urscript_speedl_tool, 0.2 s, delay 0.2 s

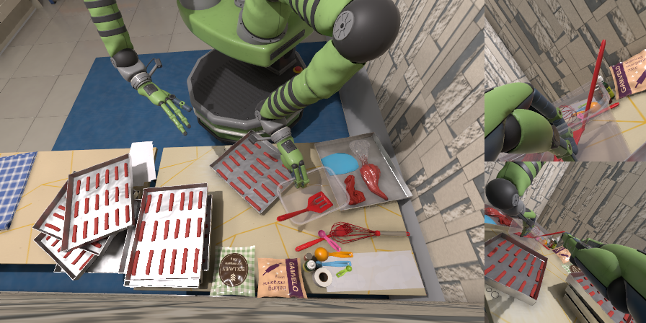R -289 636 524, 24 93 -29, 58 -38 -72, 31, tips 62 122 85, 27 162 112, 4 173 119. L 114 727 321, 25 86 -44, -42 51 75, 0, tips 14 -33 146, 21 -46 143, 7 -48 144. Camera 1117, -8 87 49, 100 9 0

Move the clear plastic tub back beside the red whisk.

speedl(in_tool([0.000, 0.000, 0.000, 0.00, 0.00, 0.00]), a=5) # right
rq_move(189) # right
set_thumb([0.000, 0.000, 0.000]) # right
set_index([0.000, 0.000, 0.000]) # right
set_middle([0.000, 0.000, 0.000]) # right
speedl(in_tool([0.001, -0.058, -0.075, 0.00, 0.00, 0.00]), a=5) # left
rq_move(255) # left
set_thumb([0.000, 0.000, 0.000]) # left
set_index([0.000, 0.000, 0.000]) # left
set_middle([0.000, 0.000, 0.000]) # left
